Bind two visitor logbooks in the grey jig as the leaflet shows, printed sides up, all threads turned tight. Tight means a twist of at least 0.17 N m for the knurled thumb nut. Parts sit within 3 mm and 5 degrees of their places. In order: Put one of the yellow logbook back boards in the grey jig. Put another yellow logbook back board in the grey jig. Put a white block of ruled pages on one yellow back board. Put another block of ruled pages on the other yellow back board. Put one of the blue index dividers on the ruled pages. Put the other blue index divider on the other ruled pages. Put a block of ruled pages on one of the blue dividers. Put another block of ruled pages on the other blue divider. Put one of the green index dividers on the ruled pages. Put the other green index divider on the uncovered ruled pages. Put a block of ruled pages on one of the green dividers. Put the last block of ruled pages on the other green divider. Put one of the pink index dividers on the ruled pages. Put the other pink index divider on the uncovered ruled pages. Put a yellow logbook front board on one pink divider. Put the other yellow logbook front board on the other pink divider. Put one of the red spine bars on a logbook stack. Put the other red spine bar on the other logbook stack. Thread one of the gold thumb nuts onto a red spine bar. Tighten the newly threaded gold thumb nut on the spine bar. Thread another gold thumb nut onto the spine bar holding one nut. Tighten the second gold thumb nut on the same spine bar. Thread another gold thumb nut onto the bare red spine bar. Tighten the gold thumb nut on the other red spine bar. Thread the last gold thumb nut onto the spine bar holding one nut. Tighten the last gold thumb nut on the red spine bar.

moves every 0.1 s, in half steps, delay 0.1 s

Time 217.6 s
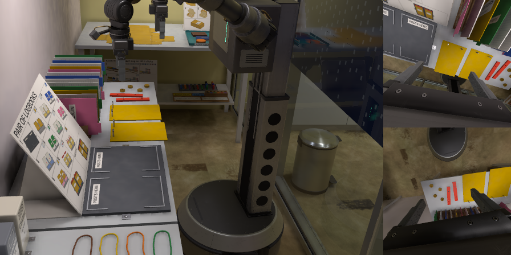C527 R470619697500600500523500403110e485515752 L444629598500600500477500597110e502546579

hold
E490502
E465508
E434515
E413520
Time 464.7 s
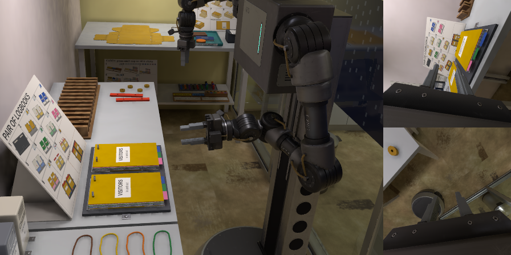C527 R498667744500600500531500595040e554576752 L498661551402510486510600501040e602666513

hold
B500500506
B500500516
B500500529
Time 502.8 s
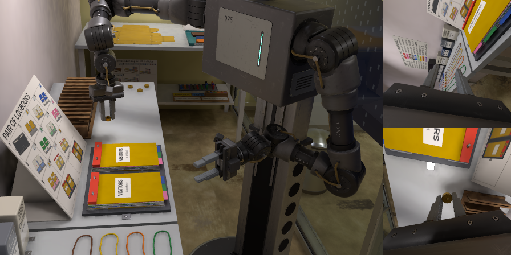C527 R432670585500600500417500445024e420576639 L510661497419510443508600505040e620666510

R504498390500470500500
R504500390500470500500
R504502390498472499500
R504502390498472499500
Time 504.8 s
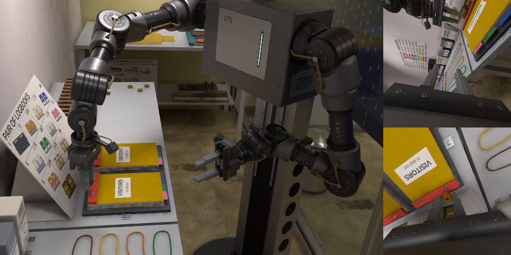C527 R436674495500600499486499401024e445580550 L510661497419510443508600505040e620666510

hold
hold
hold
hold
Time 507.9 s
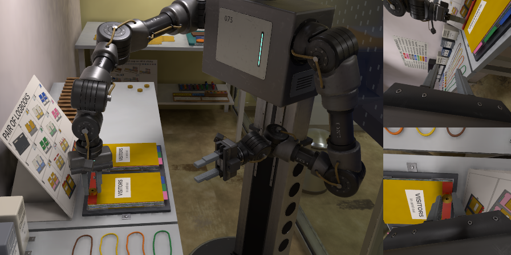C527 R439679494500600501402500480024e447588549 L510661497419510443508600505040e620666510

R500502500499612502500e499500502
R500502500499612502500e499502502
R500502500500612500500e500502500
R500502500500612500500e500500500
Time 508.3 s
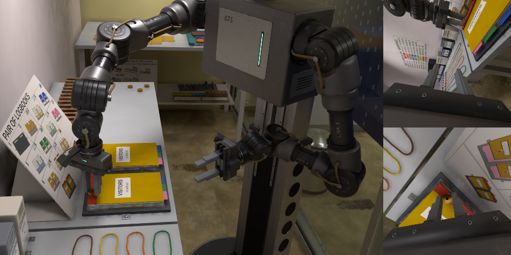C527 R439679494500600500419500559024e447588550 L510661497419510443508600505040e620666510

R500502500499612502500e499500497
R499502502499612502500
R499502502500612500500e500504500
R500502500500612500500e503498497
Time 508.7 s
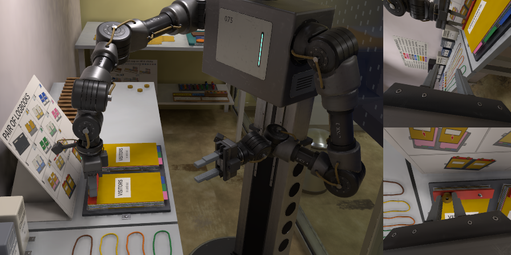C527 R439680494500600500498500600024e447588550 L510661497419510443508600505040e620666510

R500502500500612500500e502498494
R500502500500612500500e501502496
R500502500500612500500e501502503
R500502500500612500500e501502503
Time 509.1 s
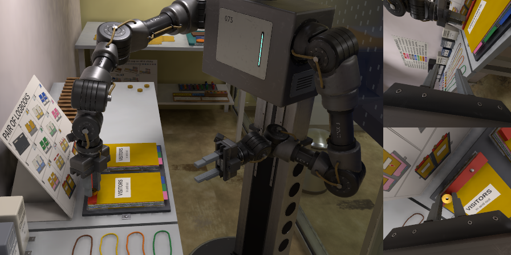C527 R439680494500600500565500576024e447588550 L510661497419510443508600505040e620666510

R500502500500614500500e501500503
R500502500499612502500e500498500
R500502500499614502500e499500502
R500502500500610500500e501502503
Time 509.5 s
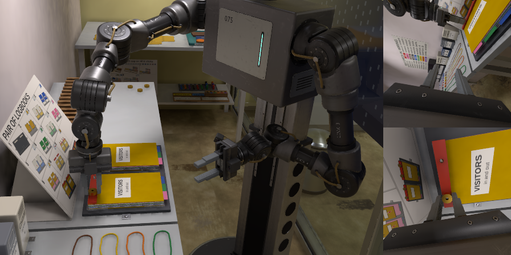C527 R439680494500600500600500493024e447588550 L510661497419510443508600505040e620666510

R500502500500612500500e501500503
R500502500500614500500
R500502500500612500500
R500502500499604502500
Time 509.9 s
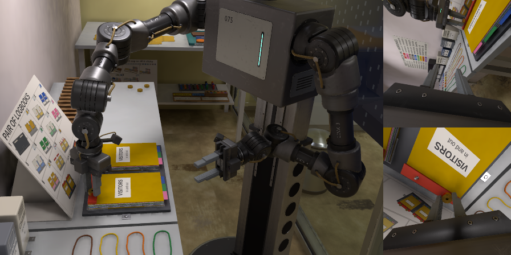C527 R439680494500600501570500428024e447590550 L510661497419510443508600505040e620666510

R500502500499566502500
R500502500500524500500
hold
hold
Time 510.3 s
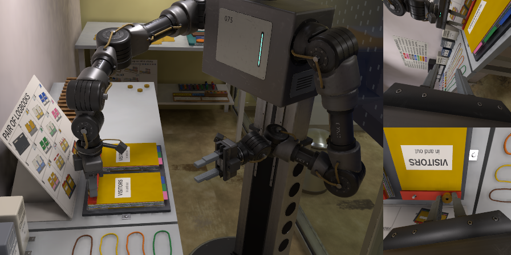C527 R439680494499600500537501407024e448592550 L510661497419510443508600505040e620666510

R500502500500500500510
R500502500500500500509
hold
hold
R502498501500492500500
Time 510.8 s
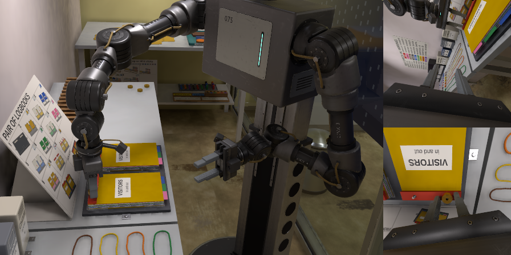C527 R439680494499600500536501407033e448592550 L510661497419510443508600505040e620666510

R502498501500454500500e497484497
R500498500501412498500
R500500500501392498500
R500500500500386500500
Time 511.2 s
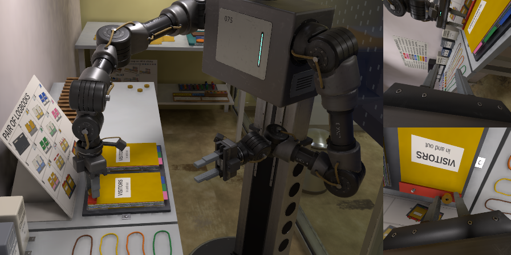C527 R439680494500600501572500431033e447589549 L510661497419510443508600505040e620667510

R500500500500388500500
R497498501500388500500e500468494
R500500500500388500500
R500498500500388500500
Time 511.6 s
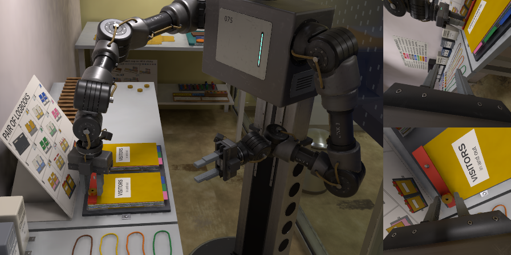C527 R439680494499600500600501506033e447583549 L510661497419510443508600505040e620666510

R500500500501388498500
R500500500501388498500e504488495
R500500500500388500500e500498500
R500500500500390500500
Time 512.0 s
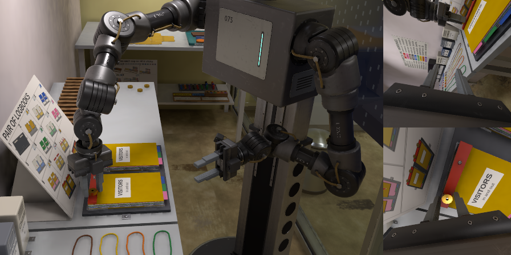C527 R439680494500600500562500578033e448580548 L510661497419510443508600505040e620666510

R499500502500390500500e498498499
R500498500500388500500e499502504
R500500500500388500500e499504504
R500500500500388500500e499498497
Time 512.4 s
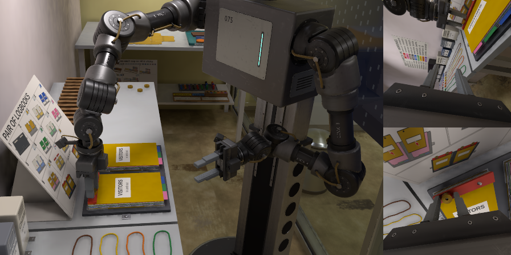C527 R439680494500600500486500599033e448580548 L510661497419510443508600505040e620666510

R500500500500386500500e499498497
R500498500500388500500e497502501
R502500501501388498500e501500498
R500502500501388498500e503500499
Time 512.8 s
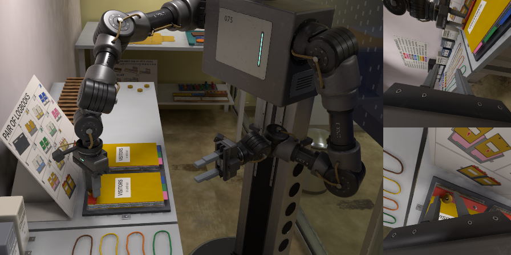C527 R439680494500600500417500556033e448580548 L510661497419510443508600505040e620666510

R500500500500386500500e498502499
R500500500500388500500e500500500
R500500500500388500500e500500500
R500500500500388500500e499502502
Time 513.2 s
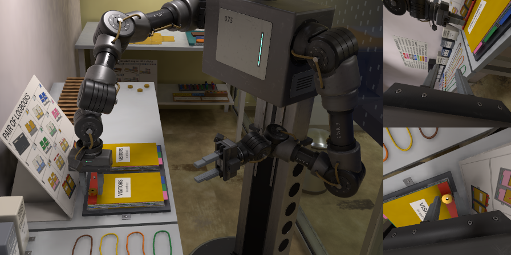C527 R439680494500600500403500477033e448580548 L510661497419510443508600505040e620666510

R500500500501388498500e501502498
R500498500501388498500e501494496
R500498500500388500500
R500500500500396500500
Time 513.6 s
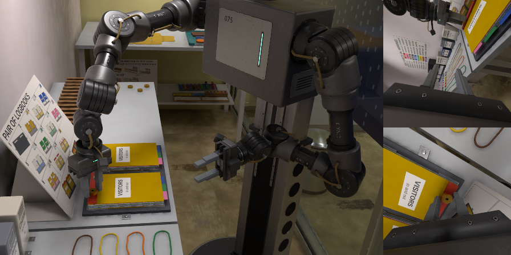C527 R439680494500600500451500413033e449578547 L510661497419510443508600505040e620666510

R500500500500434500500
R500500500500476500500
hold
R500500500500500500479
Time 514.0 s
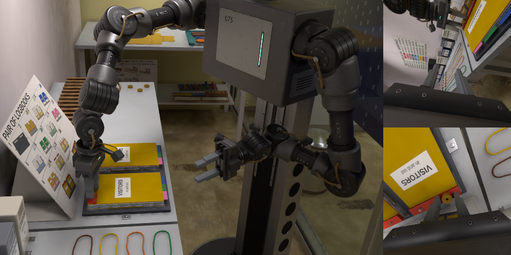C527 R439680494500600500489500401033e449576546 L510661497419510443508600505040e620666510

hold
hold
hold
hold
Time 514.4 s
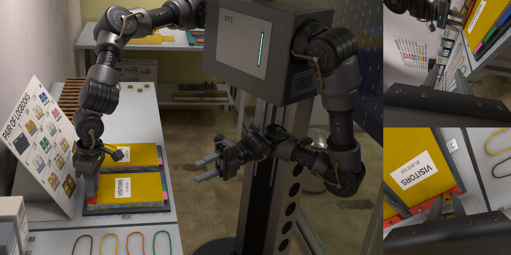C527 R439680494500600500489500401023e449576546 L510661497419510443508600505040e620666510

hold
R500498500500508500500
R500498500500546500500
R500498500500588500500
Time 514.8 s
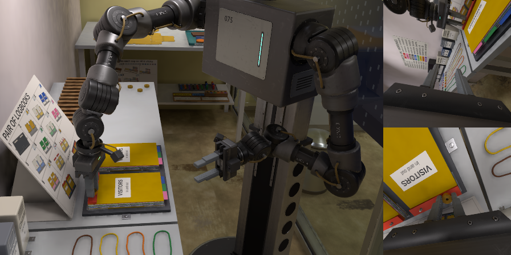C527 R439680494500600500476500403022e449577547 L510661497419510443508600505040e620666510

R500500500500608500500
R500498500500612500500
R500498500499612502500
R500498500499612502500
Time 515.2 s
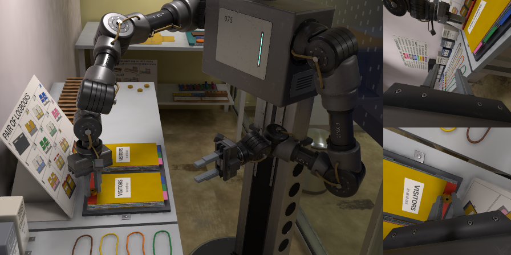C527 R439680494500600501413500451022e448583548 L510661497419510443508600505040e620666510

R499500502499612502500
R500500500499612502500
R502500501499612502500
R502500501499610502500e499512504
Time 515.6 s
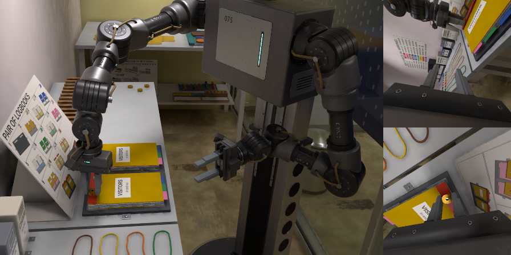C527 R439680494500600501405500532022e447588549 L510661497419510443508600505040e620666510

R500500500500610500500e501502503
R500500500500612500500e502498501
R500500500499612502500e499498502
R500500500499612502500e499498497
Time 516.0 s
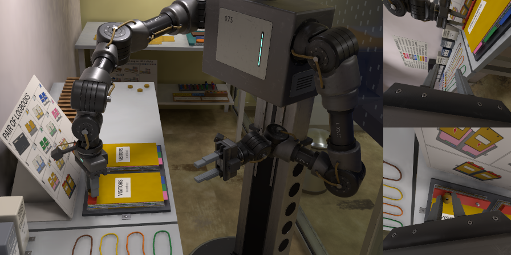C527 R439680494500600500458500591022e447588550 L510661497419510443508600505040e620666510

R500500500500612500500e501498498
R500500500500612500500
R500500500499612502500e499500502
R500500500499614502500e500494500
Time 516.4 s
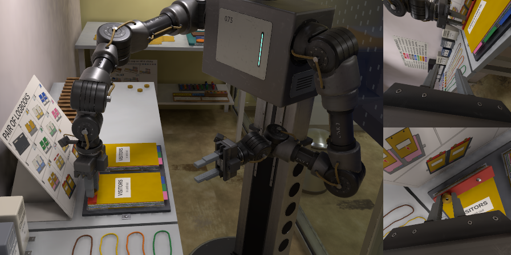C527 R439680494500600500539500592022e447588550 L510661497419510443508600505040e620666510

R500500500500612500500
R500500500500614500500e501502503
R500500500499612502500e499496504
R500500500499612502500e499496504
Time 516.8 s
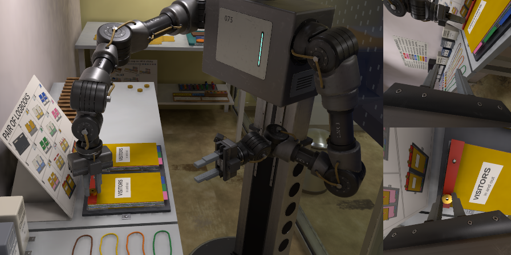C527 R439680494500600501594500534022e447588549 L510661497419510443508600505040e620666510

R500500500500612500500e501500503
R500500500500612500500e501502503
R500500500499612502500e499500502
R500500500499612502500
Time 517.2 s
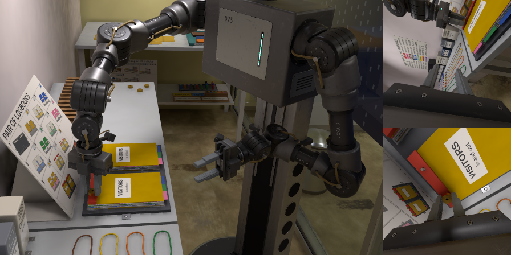C527 R439680494500600501588500453022e447589549 L510661497419510443508600505040e620667510

R500500500499612502500
R500498500500604500500
R499498502500566500500
hold
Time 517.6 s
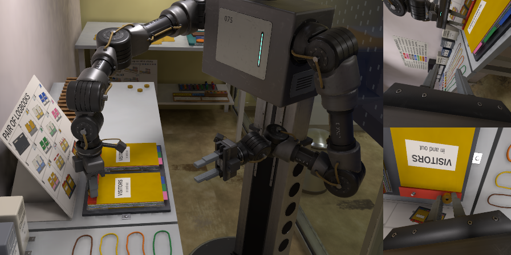C527 R439680494500600500538500408022e448592550 L510661497419510443508600505040e620666510

R502498501500504500500
hold
hold
R500498500500500500511
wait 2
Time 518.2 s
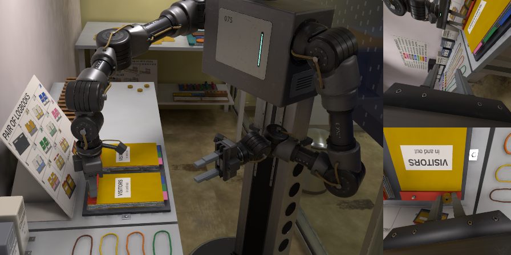C527 R439680494500600500537500407026e448592550 L510661497419510443508600505040e620666510

hold
R500502500500492500500
R500500500500454500500e498486499
R502500501500412500500
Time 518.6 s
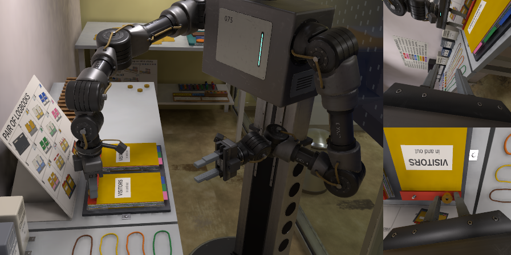C527 R439680494500600500542500409033e448591550 L510661497419510443508600505040e620666510

R502500501500392500500
R500500500500388500500
R499498502501388498500e500472494
R500500500501390498500
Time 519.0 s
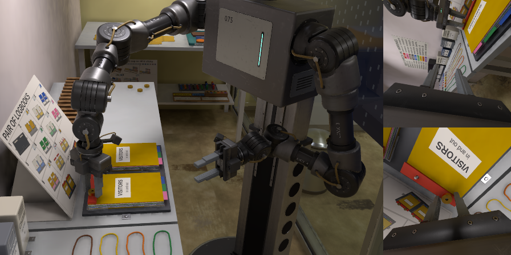C527 R439680494500600500594500466033e447586549 L510661497419510443508600505040e620666510

R500500500500388500500
R502500501500388500500
R500498500500390500500
R500498500500390500500
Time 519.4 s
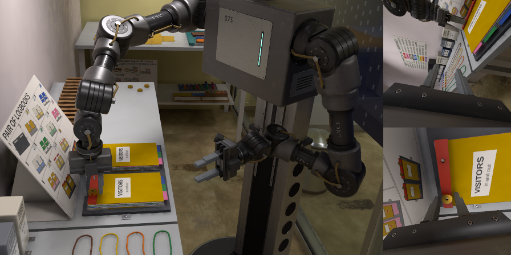C527 R439680494500600500589500546033e448581548 L510661497419510443508600505040e620666510

R500500500500388500500e501488496
R500500500500388500500e498502499
R500500500501388498500e500506500
R498500499500388500500e500500500
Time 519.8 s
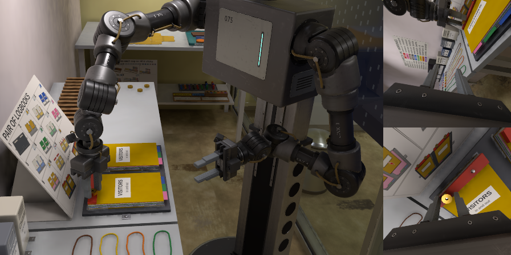C527 R439680494500600500527500596033e448580548 L510661497419510443508600505040e620666510

R500500500500388500500e501496498
R500498500500390500500e500496500
R500498500500388500500e498500499
R500500500500388500500e498502499
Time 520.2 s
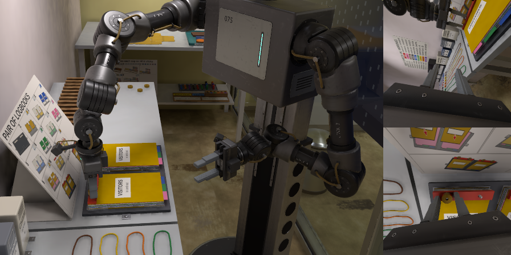C527 R439680494500600500447499585033e448580548 L510661497419510443508600505040e620666510

R500502500501388498500e502504501
R500500500501388498500e501502498
R502500501500388500500e498498499
R502500501500388500500e499500502
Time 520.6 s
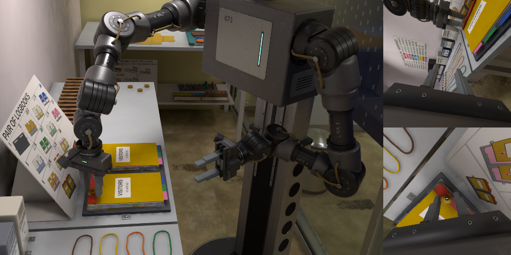C527 R439680494500600501402500518033e448580548 L510661497419510443508600505040e620666510

R500500500500388500500e500498500
R500500500500388500500e500496500
R500498500501386498500e501500503
R499500502501388498500e498502499
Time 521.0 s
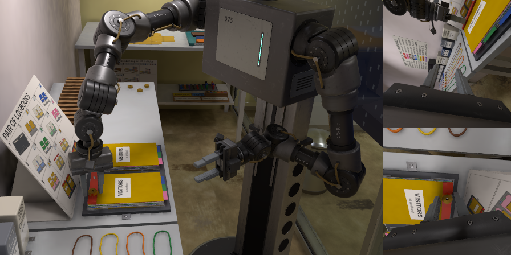C527 R439680494500600500427500432033e448580548 L510661497419510443508600505040e620667510

R500500500500386500500
R500500500500394500500
R500498500500436500500
R500500500500476500500
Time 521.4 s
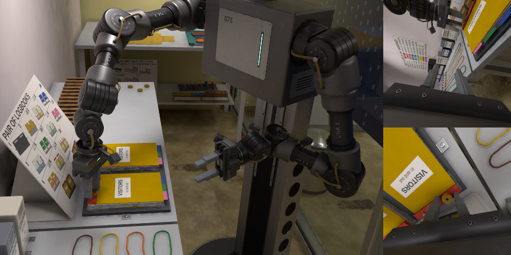C527 R439680494500600500485500401033e449577547 L510661497419510443508600505040e620667510

hold
R499500502500500500479
hold
hold
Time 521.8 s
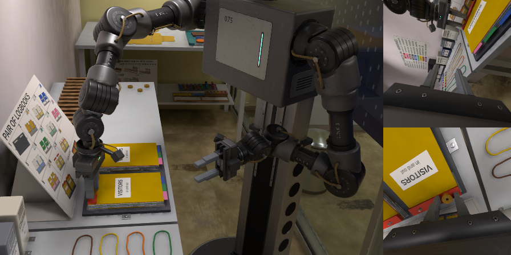C527 R439680494500600500490500401032e449577547 L510661497419510443508600505040e620667510

hold
R500500500500508500500
R500500500500548500500
R500500500500588500500
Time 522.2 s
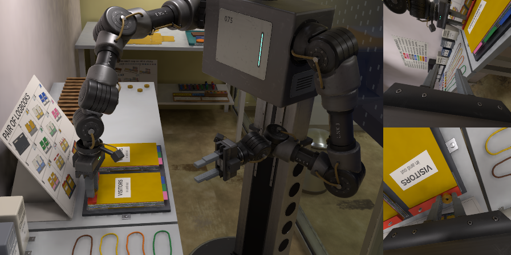C527 R439680494500600500483500401024e449578547 L510661497419510443508600505040e620667510

R500500500500608500500
R500500500500612500500
R500500500500612500500
R500500500500612500500
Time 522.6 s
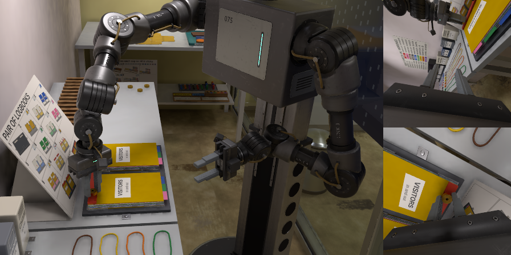C527 R439680494500600501418500443024e448583548 L510661497419510443508600505040e620667510

R502500501499610502500
R502500501499612502500
R500500500500612500500
R500500500500612500500e503508499
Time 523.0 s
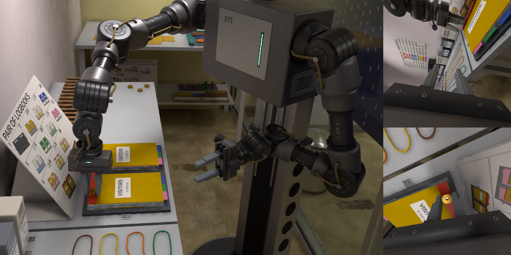C527 R439680494500600501402500522024e447588549 L510661497419510443508600505040e620667510

R500500500499610502500e499498502
R500500500499610502500e499498502
R500500500499612502500e500500500
R500500500500614500500e501500498
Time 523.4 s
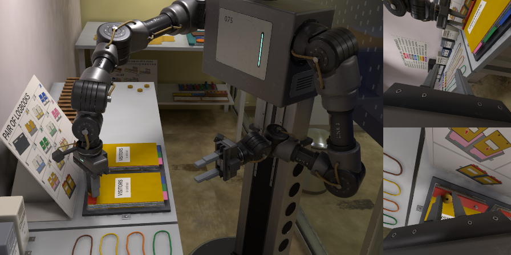C527 R439680494500600500449500586024e447588550 L510661497419510443508600505040e620666510

R500500500500612500500e501502498
R500500500500612500500e500502500
R500500500499614502500e500500500
R500500500499612502500e500498500
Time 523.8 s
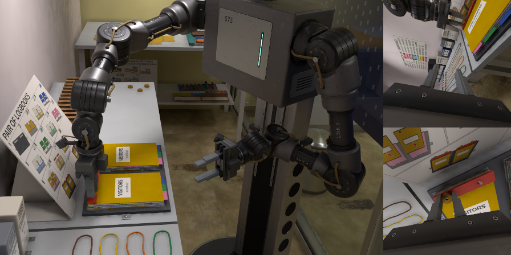C527 R439680494500600500529500596024e447589550 L510661497419510443508600505040e620667510

R500500500500612500500
R500500500500612500500e502502501
R502500501500614500500e499496502
R502500501499612502500e498494499
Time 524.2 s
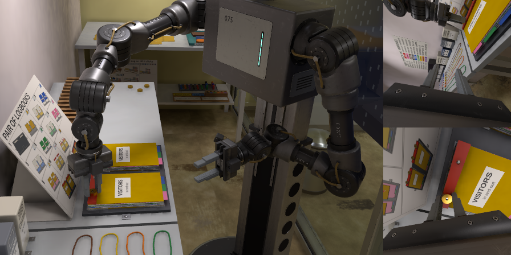C527 R439680494500600501590500543024e448589549 L510661497419510443508600505040e620666510

R500500500499612502500e499496502
R500500500500612500500e502500501
R500500500500612500500e502502501
R502500501499612502500
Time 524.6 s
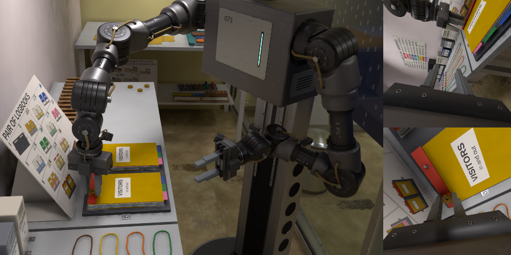C527 R439680494500600501593500463024e448589549 L510661497419510443508600505040e620667510

R502500501499614502500
R499500502500604500500
R499500502500568500500
hold
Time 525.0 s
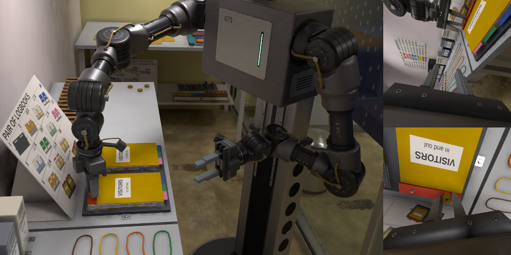C527 R439680494500600501541501409024e448592550 L510661497419510443508600505040e620666510

hold
hold
R502500501500500500510
hold
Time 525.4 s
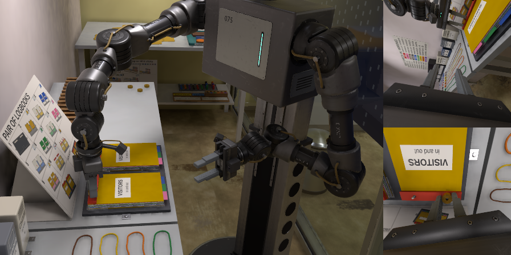C527 R439680494500600501537501407028e448592550 L510661497419510443508600505040e620666510

hold
hold
R498498499500474500500
R498498499500432500500
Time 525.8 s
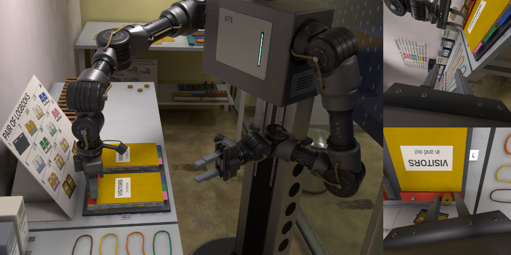C527 R439680494499600501543501410034e448592550 L510661497419510443508600505040e620666510

R500500500501400498500e500476496
R502500501501388498500
R500498500500388500500
R500500500500388500500
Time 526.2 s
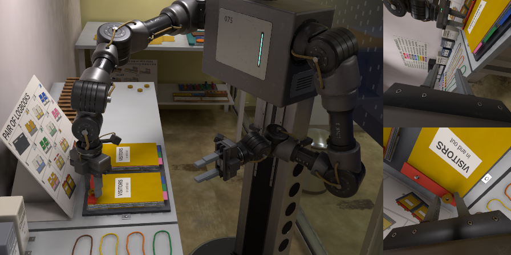C527 R439680494499600500597501476034e447587549 L510661497419510443508600505040e620667510

R500500500500388500500
R502500501501388498500e504472491
R500498500501388498500
R500498500500388500500
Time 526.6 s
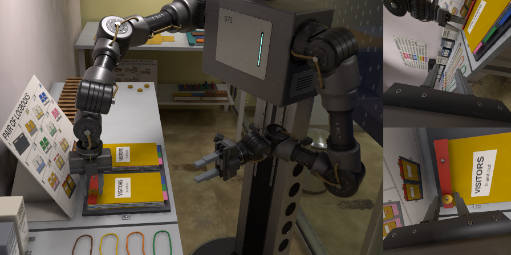C527 R439680494500600501589500546034e448582548 L510661497419510443508600505040e620666510

R500500500500388500500e502488494
R500500500500390500500e501494498
R500500500500388500500e499500502
R500500500500388500500e497504501
